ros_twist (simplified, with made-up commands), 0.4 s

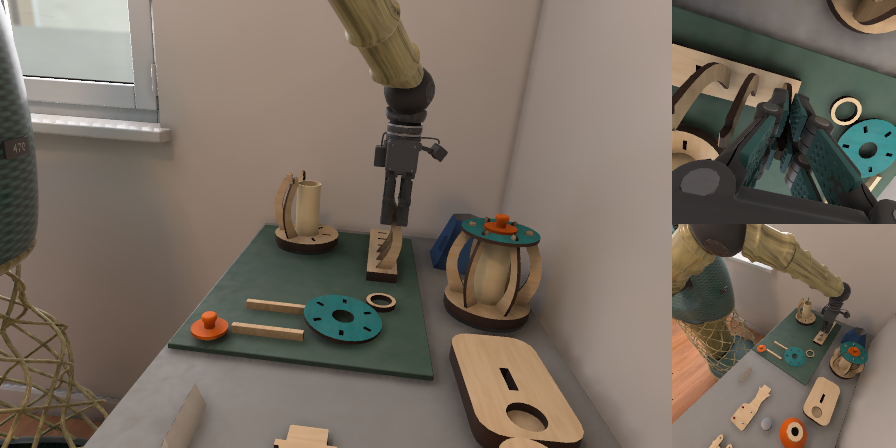R 823 65 144, 0 0 -100, -20 -98 0, 5. Camera 623 -708 389, 11 94 -32, 99 -9 7

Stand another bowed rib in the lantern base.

twist: {linear: {x: -0.001, y: 0.001, z: 0.019}, angular: {x: 0.00, y: 0.00, z: 0.00}}
gripper: {position: 0.000}
